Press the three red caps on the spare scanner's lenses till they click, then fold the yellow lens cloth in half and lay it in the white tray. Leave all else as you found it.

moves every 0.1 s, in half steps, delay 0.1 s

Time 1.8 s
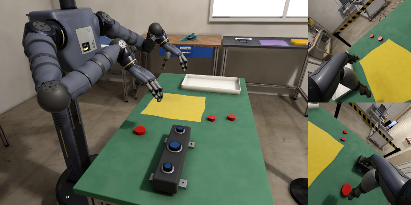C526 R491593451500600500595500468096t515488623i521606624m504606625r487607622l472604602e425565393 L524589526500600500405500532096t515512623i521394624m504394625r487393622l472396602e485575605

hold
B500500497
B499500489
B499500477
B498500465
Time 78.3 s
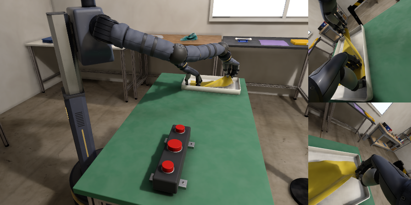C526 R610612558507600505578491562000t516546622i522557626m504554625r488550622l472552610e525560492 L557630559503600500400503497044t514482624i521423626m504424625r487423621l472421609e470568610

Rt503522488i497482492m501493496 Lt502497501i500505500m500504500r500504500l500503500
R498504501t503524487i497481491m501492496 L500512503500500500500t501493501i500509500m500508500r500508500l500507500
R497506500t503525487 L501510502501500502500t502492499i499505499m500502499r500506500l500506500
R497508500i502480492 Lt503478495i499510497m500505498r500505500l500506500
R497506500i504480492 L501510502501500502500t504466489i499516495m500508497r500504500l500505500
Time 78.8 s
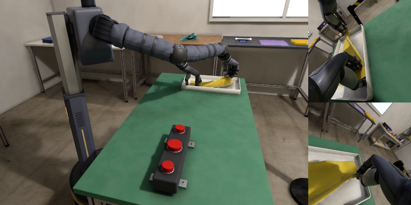C526 R609613558507600505578491562000t515546622i517557626m504554624r488550622l472552610e525561491 L557630559503600500400503497038t514481625i521428626m504429625r487428621l472425609e471567610

R496506498 Lt503469489i500516496m500509498
R496506498l500499500 L498504501500498503500i500513497m500507499r500504500l500504500
R494504499 L498502501t501490497i500510498m500505500r500505500l500505500
R493504501 Li499511497m500505500r500505500
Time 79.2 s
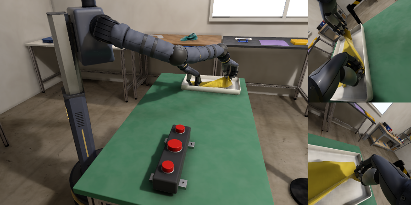C526 R608614558507600505578491562000t519548622i526557626m505552624r488550622l472552610e524562490 L558630559501600500400501497000t517453617i521439623m504437622r487433621l472432610e471567610

R494506499 Lt501490496i499512497m500505500r500505500l501505500
R493508501 L498502501t501488495i499514496m500506499r500505500l501504500
R493508501 L500502503t502487494i500515495l500504500
R492506499 Lt502486494i500516495m500505499r500503500l500503500
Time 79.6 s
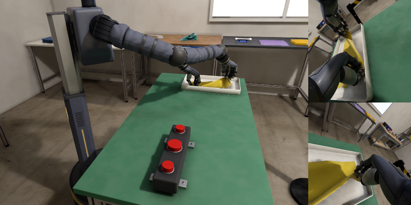C526 R607615557507600505578491562000t519548622i526557626m505552624r488550622l472551610e524562489 L557630559501600500400501497000t517452618i520439624m504441623r487439621l472437610e471567609

R492506499 Lt502485493r500503500l500503500
R492506499 L500502503t501486494
L500500503t501487494m500504499r500503500l500503500
R500502500 L500498503t501489495i500515495
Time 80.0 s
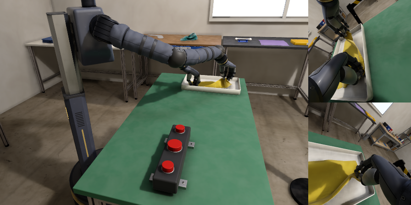C526 R605616557507600505578491562000t519548622i526557626m505552624r488550622l472551610e523563487 L557630559501600500400501497000t517452619i521439625m504444623r487443622l472441610e471567610

L501496502t500492497i500513496m500503499r500502500l500502500
L500498500t500495499i499512497m501502500
Lt499497499i499510497r500501500l500501500
Lt499494498i499512496r500501500l500501500
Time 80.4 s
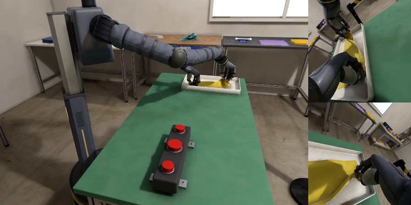C526 R605617557507600505578491562000t519548622i526557626m505552624r488550622l472551610e523563487 L557629560501600500400501496000t518453620i522440626m504444624r487445622l472443610e471567610

Lt501484492i499518493m500505498r500502500l500502500
L500496503t502480490i499520492m500506497
L501482507
R500498500 L503464513t501480489i498520492
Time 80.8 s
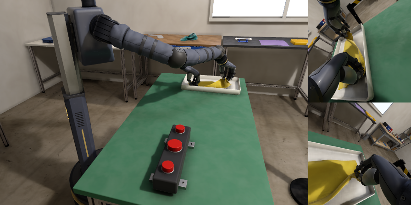C526 R605617557507600505578491562000t519548622i526557626m505552624r488550622l472551610e523563487 L557629560501600500400501496000t518453620i523440626m504446624r487447622l472445610e471567610

R500492500 L502450526501500494500t500480489m500506498r500501500l500501500
R500488500 L503446536500502490500
R500488500 L502450539500500490500i498521492
R498492501 L503462530501500492500t502479489r500501500
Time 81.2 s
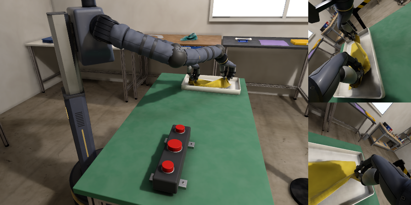C526 R605615557507600505578491562000t519548622i526557626m505552624r488550622l472551610e524563487 L558620565505600500400505497000t517452620i521440626m504447623r487448622l472446610e471564617

R497494500 L502478516501500494500
R499498498 Li498522491m501506497r500501500l500501500
Lr500501500
hold
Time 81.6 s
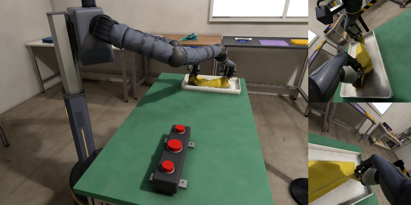C526 R605614557507600505578491562000t519548622i526557626m505552624r488550622l472551610e524562486 L559615569509600500400509497000t516452621i518439626m504447624r487449622l472447610e470563622

Li503523491
hold
hold
hold
R502482506502502499500 L502480509499502498500e503484513
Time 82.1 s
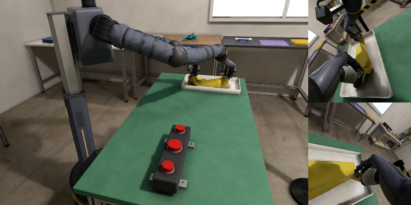C526 R605614557507600505578491562000t519548622i526557626m505552624r488550622l472551610e524562486 L559615569509600500400509497000t517452621i517439626m504447624r487449622l472447610e470563622

R507460512503504498500 L505460516500504497500
R510440520502508496500 L508440527501504494500
R511430524502510496500 L509430531501506494500
R514426527504508495500 L510424535499506493500
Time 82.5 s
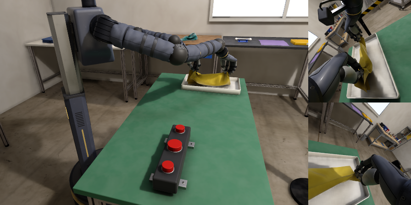C526 R607605560509599507580489559000t519548622i526557626m505552624r488550622l472551610e525560487 L560605573512599500401512499000t517452621i517439626m504447624r487449622l472447610e470559626

R518426529505508494500 L511426537499504493500
R517430532504504492500 L512428539499502493500e496464531
R517432535505502491500 L514430537498500491500e495464529
R515444529505500494500 L510444533499500493500
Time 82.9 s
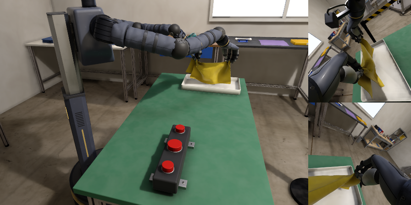C526 R610590567514599509582483555000t519548622i526557626m505552624r488550622l472551610e527554492 L563590581517599500401517502000t517452621i517439626m504447624r487449622l472447610e469552633

R512458521504500495500 L507460525501500494500
R506478511 L504478512
hold
hold
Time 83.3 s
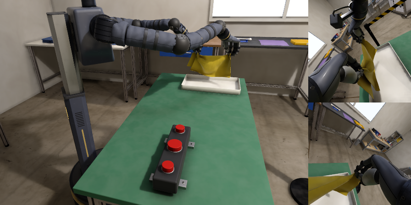C526 R612582571517598511581479555000t519548622i526557626m505552624r488550622l472551610e528551496 L564582585521598500402521502000t517452621i517439626m504447624r487449622l472447610e468547637

hold
R500500500
hold
hold
